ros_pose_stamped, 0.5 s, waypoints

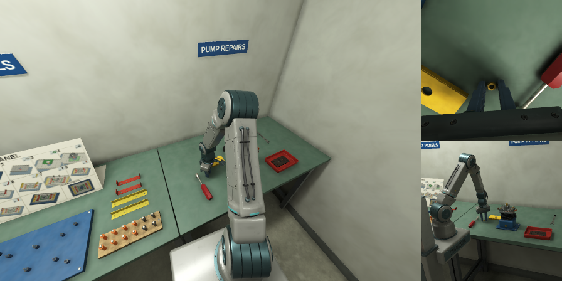R 493 -43 12, 0 0 -100, -75 67 0, 21. Base. Head -20 41. Camera 2 121 727, 71 -26 -66, -35 -94 0
pose: {position: {x: 0.4932, y: -0.0435, z: 0.0121}, orientation: {x: 0.408, y: -0.913, z: -0.002, w: 0.002}}
gripper: {position: 0.0210}
base: {forward: 0.0000, left: 0.0000, turn_left: 0.000}
head: {pan: -0.354, tilt: 0.715}

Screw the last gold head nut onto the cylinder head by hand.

pose: {position: {x: 0.4932, y: -0.0435, z: 0.0241}, orientation: {x: 0.424, y: -0.906, z: -0.001, w: 0.002}}
gripper: {position: 0.0000}
